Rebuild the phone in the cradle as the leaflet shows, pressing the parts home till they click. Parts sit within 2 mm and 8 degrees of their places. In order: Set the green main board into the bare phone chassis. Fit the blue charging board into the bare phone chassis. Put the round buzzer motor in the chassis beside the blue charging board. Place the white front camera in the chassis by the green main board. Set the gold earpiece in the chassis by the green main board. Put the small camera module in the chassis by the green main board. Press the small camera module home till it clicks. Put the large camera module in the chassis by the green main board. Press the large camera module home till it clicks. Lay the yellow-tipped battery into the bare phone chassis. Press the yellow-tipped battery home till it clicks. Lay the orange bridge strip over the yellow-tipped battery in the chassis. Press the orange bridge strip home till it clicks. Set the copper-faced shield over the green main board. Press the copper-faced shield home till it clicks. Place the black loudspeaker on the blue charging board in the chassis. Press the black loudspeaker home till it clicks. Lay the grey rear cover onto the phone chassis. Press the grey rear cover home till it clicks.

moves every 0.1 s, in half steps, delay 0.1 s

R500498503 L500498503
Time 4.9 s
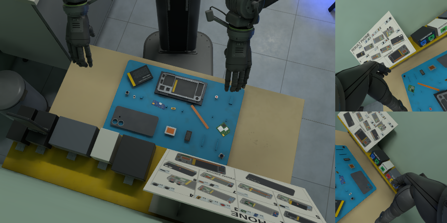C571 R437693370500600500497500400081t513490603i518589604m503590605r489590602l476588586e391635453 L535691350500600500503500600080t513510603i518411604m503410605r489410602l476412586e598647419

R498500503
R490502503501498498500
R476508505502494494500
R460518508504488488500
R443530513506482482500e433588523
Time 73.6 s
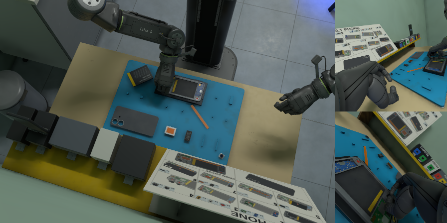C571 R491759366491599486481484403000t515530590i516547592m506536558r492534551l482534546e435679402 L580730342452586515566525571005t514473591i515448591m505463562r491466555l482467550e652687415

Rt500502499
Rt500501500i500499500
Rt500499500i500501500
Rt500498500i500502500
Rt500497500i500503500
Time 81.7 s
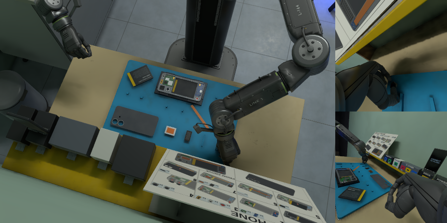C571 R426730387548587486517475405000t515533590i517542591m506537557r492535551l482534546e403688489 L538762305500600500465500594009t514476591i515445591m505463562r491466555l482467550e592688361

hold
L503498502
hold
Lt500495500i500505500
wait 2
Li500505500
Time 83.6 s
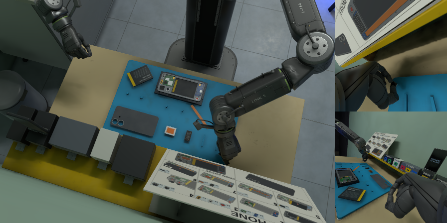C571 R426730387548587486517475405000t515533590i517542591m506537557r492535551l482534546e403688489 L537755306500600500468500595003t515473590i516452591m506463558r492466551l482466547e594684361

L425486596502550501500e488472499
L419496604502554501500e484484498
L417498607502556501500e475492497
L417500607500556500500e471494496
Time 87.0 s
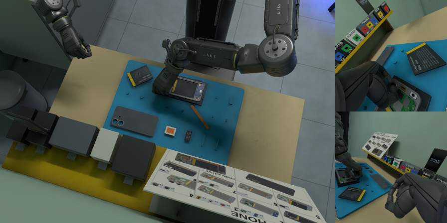C571 R425730387548587486517475405000t515533590i517542591m506537557r492535551l482534546e403689489 L486759367497600499568503573003t515473590i515452592m506463558r492466551l482466546e569687360

Lt501500500i500501500
Lt500501500i500499500
Lt500502500i500498500
Lt500503500i500497500
Lt500501500i500496500m500500502r500500502l500500501
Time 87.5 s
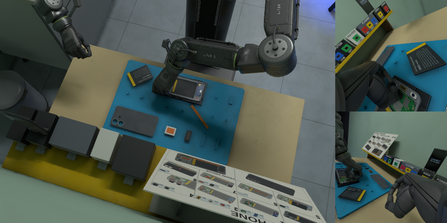C571 R425730387548587486517475405000t515533590i517542591m506537557r492535551l482534546e403689489 L486759367497600499568503573004t515474590i515451592m506463557r492466551l482466546e569687360

Lm500500503l500501502
Lm500500504
L503492502t500499500r500500502l501501502
L503482502e496480499
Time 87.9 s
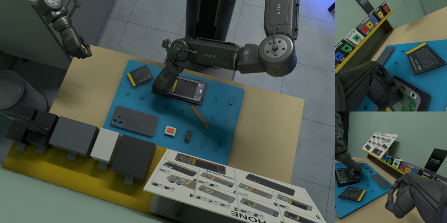C571 R425730387548587486517475405000t515533590i517542591m506537557r492535551l482534546e403689489 L486759367497600499568503573007t515475590i515447592m506463560r492466553l482467548e569687360

L503478502m500500501r500500502e497480500
Ll500500501
hold
hold
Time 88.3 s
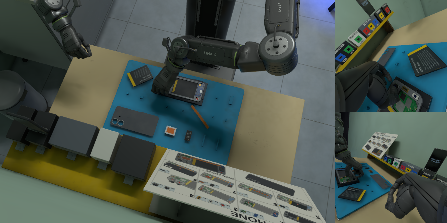C571 R425730387548587485517475405000t515533590i517542591m506537557r492535551l482534546e403689489 L486756367497600499568503573006t515474590i515447592m506463562r492466555l482467549e569684360

hold
L504504501497500500500t500496500i500505500
L504508501496500502500
Li500505500
Lt500497500i501505500
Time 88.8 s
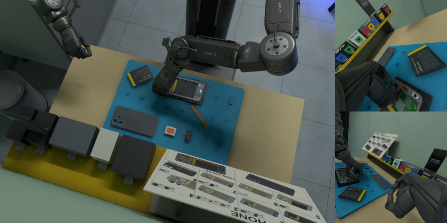C571 R425730387548587486517475405000t515533590i517542591m506537557r492535551l482534546e403689489 L486757367497600498568504573002t515472590i515450592m506463562r492466555l482467550e569684360

L502506501499500502500i501505500
L502510501t500497500i501505500
L502514501t500497500
L503516502t500496500
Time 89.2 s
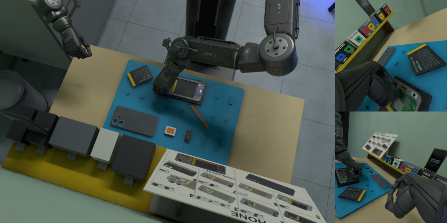C571 R426730387548587486517475405000t515533590i517542591m506537557r492535551l482534546e403689489 L486758367496600497568505573000t515469590i516456592m506463562r492466555l482467550e569686360

L503516502t500496500
L503518502
L502518501t500497500
L502516501
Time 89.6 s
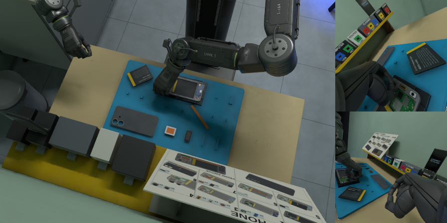C571 R426730388548587485517475405000t515533590i517542591m506537557r492535551l482534546e403689489 L486759367496600496568506573000t515466590i517456591m506463562r492466555l482467550e569687360

L503506500t500497501
L502494501t501496498i500504498m500500499l500500499
L502484501t502491494i502510494m500500497r500500498l501500498
L502476501t503485490i503514490
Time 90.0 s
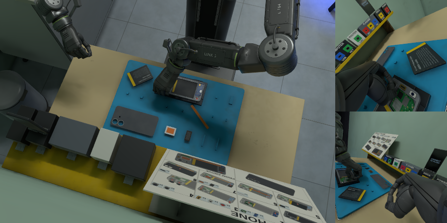C571 R426730387548587486517475405000t515533590i517542591m506537557r492535551l482534546e403689488 L486759367496600497568505573000t514465590i516456591m506463562r492466555l482467550e569687360

L503476502m500500497r500500498l501500498
Lm500500497r500500498l501500498
Li503514490r500500498
Lm500500497r500500498l500500498
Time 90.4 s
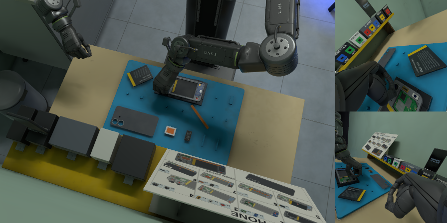C571 R425730387548587485517475405000t515533590i517542591m506537557r492535551l482534546e403689489 L486756367496600497568505573000t515465590i516457590m506463558r492466553l483467547e570685360

Lr500500498l500500498
Lm500500497r500500498
R512502501500500503500t500499503i499501503 L504488501t502488493i502510493r500500498l500500498e496488499
R528508498501498508500t500484513i497517513m500500502r500500502l500500501e496494495 L503472502t501494497i501505497m500500498r500500498e500474500
